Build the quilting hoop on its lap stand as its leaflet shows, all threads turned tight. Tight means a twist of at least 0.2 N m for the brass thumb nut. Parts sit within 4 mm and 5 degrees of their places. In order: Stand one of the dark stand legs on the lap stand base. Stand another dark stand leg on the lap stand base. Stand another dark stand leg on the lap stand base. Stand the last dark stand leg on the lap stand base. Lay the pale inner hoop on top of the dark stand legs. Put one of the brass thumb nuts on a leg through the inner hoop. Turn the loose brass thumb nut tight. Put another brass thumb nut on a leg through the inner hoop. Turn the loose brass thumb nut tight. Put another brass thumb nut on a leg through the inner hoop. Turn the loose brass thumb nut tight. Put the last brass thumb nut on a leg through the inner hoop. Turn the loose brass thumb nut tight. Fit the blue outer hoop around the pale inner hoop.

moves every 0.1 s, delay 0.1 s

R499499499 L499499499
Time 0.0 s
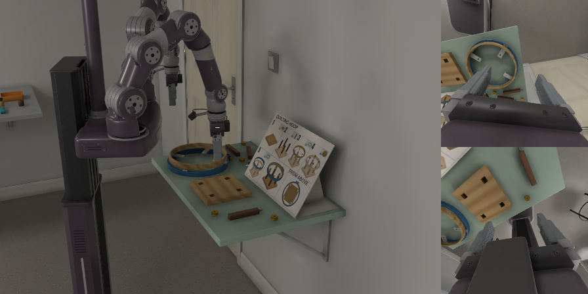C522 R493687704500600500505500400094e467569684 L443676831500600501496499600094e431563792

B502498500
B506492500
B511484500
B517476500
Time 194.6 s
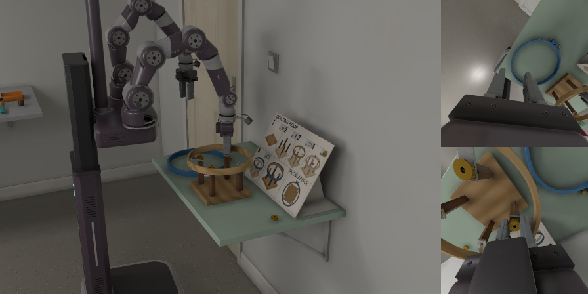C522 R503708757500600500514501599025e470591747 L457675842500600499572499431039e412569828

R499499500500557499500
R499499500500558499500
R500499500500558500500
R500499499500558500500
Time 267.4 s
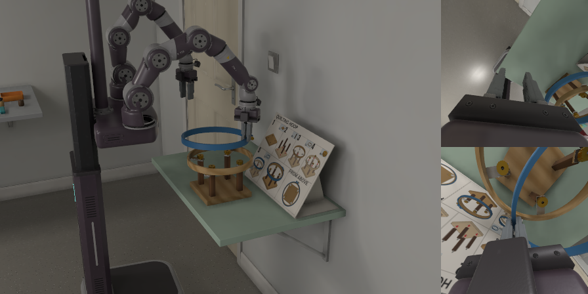C522 R524694750497600494404499529009e475591743 L457675842500600499572499431039e412569828

R514501453505487500500
R511502463504489500500
R507502474503493500500
R503501486501496501500
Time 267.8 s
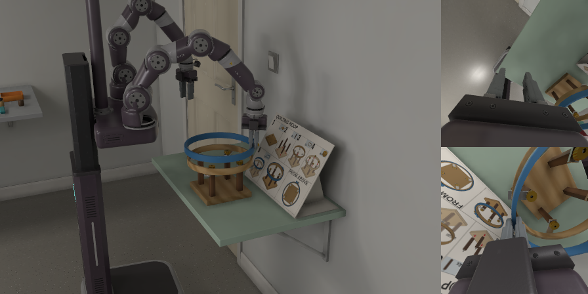C522 R529695735498600499401498514009e478592735 L458675841500600499572499431039e412569828

hold
R499498500500500500500
hold
hold
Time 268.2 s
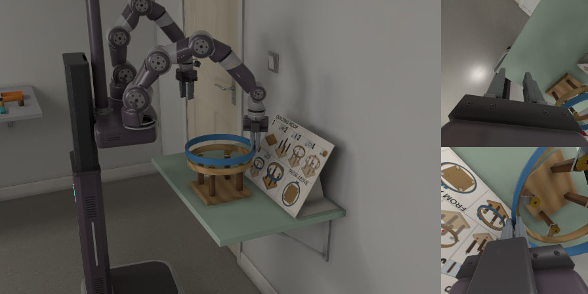C522 R530696733498600500401498512009e479593733 L458675842500600499572499431039e412569828

R498499500500500501500
hold
hold
hold
hold
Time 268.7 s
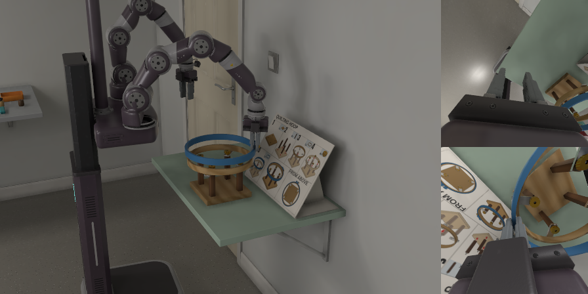C522 R529696733497600500401497512009e479593733 L457675842500600499572499431039e412569828

hold
hold
hold
R498498501
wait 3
R499500500
R499503500
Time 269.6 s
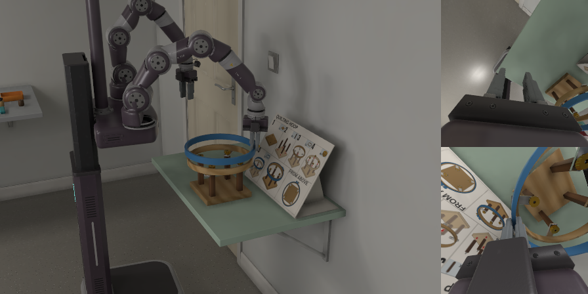C522 R529695733497600500401497512009e478593733 L457675842500600499572499431039e412569828

R498504500500500499500
R498504500
R498504500501499499500
R498505500
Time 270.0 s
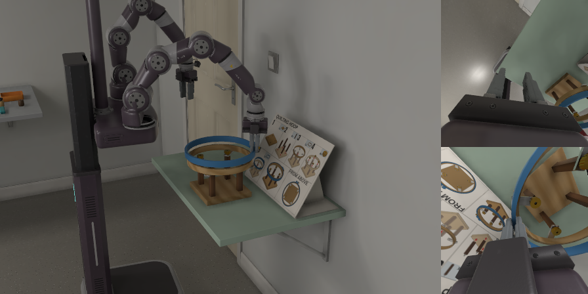C522 R529698733499600500401499512009e479594733 L457675842500600499572499431039e412569828

R498505500
R499504500500500500500
R499504500
R498505500
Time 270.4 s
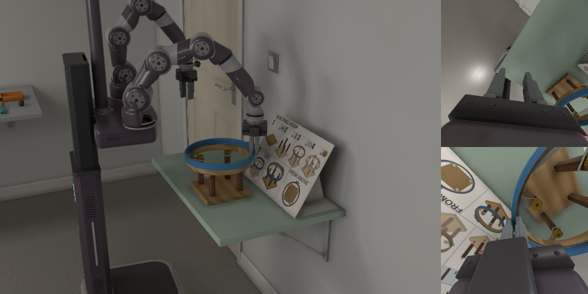C522 R529700733500600500401500511009e480595732 L458675842500600499572499431039e412569828

R498505500
R499505500
R499504500
R498504500
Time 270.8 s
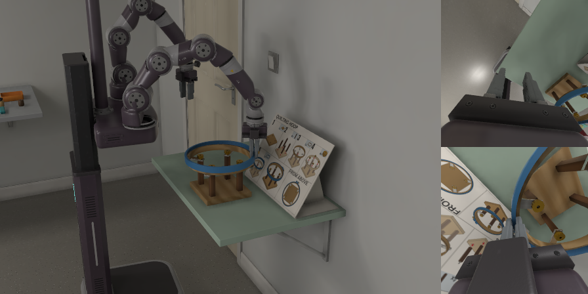C522 R529703733500600500401499511009e480596732 L457675842500600499572499431039e412569828

R498504500
hold
R499499500
hold
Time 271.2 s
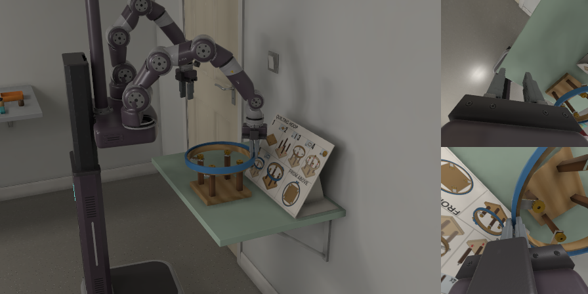C522 R529703733500600500401500511009e481597733 L457675842500600499572499431039e412569828

hold
R498499500
hold
hold
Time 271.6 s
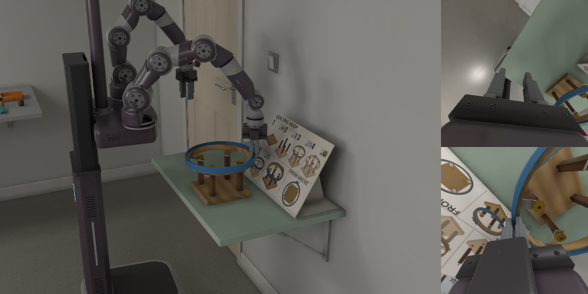C522 R529703733500600500401500511009e481597732 L457675842500600499572499431039e412569828

R498499500500500500523
hold
hold
hold
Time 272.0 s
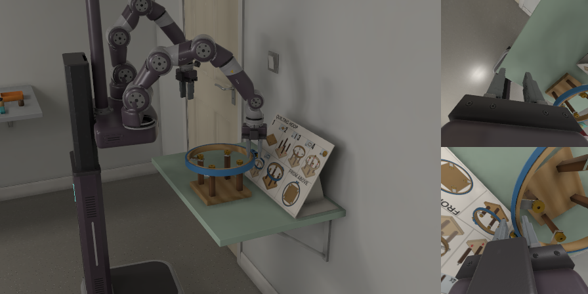C522 R529703733500600500401500511032e480596733 L457675842500600499572499431039e412569828

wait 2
R500491500499500501500
R502481500499501502500
R508468499499501503500
R514460497499501503500
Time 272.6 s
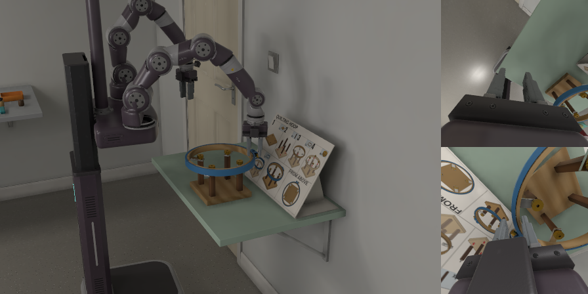C522 R529700733498600499401498512032e480595733 L458675842500600499572499431039e412569828

R517459497
R517462499500500499500e500488499 Le501501500
R514469500501499497500
R510478500502499497500
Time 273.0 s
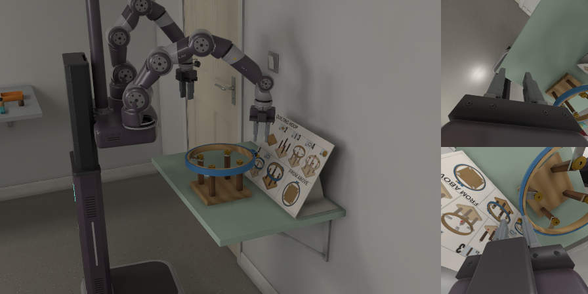C522 R536684732496600499401497512032e479590732 L458675842500600499572499431039e412569828

R505488500501499498500
hold
R499498500
hold
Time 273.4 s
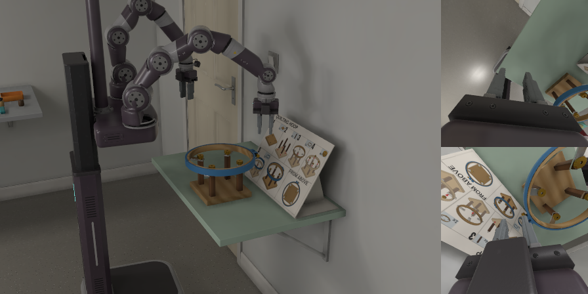C522 R539678732499600500401499511032e478588732 L457675842500600499572499431039e412569828

hold
hold
hold
hold
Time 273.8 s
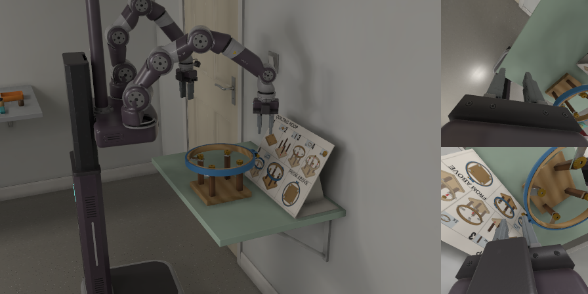C522 R539678732499600500401499511032e478588732 L457675842500600499572499431039e412569828

hold
hold
hold
hold
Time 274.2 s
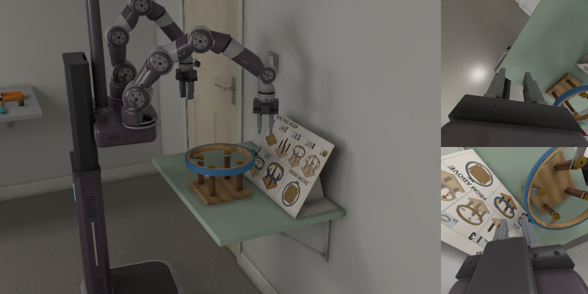C522 R539678732499600500401499511032e478588732 L457675842500600499572499431039e412569828

done
